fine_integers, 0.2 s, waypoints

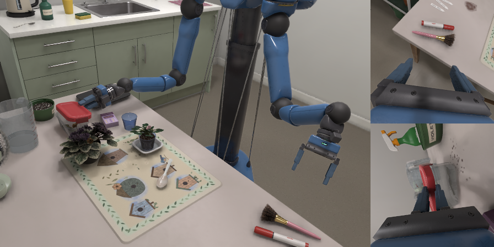R 666 -384 84, 95 -24 -19, -16 11 -98, 19. L 519 575 108, 62 -3 -78, 9 -99 11, 94. Camera 1389 632 760, -71 -46 -54, -57 82 5
66645,-38399,8406,-11367,15713,-12333,1924,51882,57473,10847,28897,1914,10057,9400

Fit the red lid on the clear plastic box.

66661,-38396,7668,-11325,15680,-12344,1438,51880,57483,10843,28895,1913,10058,9400
